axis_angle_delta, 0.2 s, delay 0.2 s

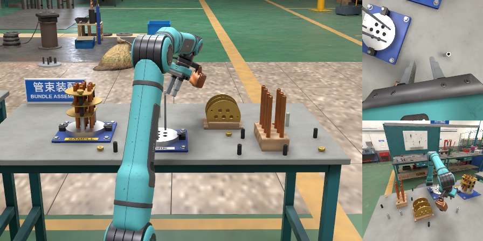R 712 -355 136, -10 44 -89, 97 23 1, 36. Base. Camera -1176 277 680, 89 -32 -32, -34 -94 0

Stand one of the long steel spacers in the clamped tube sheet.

position: 8.1 3.0 -4.2; rotation: 0.34 0.24 -0.91 2.9
base: 0.0 0.0 0.0
